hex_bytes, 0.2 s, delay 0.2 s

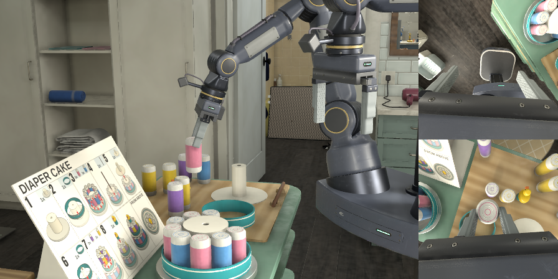R -44 350 1469, -35 94 -5, -15 0 99, 40. L 234 200 969, 0 100 0, -50 0 87, 110. Base. Camera 576, 0 23 97, 100 2 0

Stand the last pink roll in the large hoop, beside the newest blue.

7AE5AE7DE8118067D7B50800800800800800800000800800800
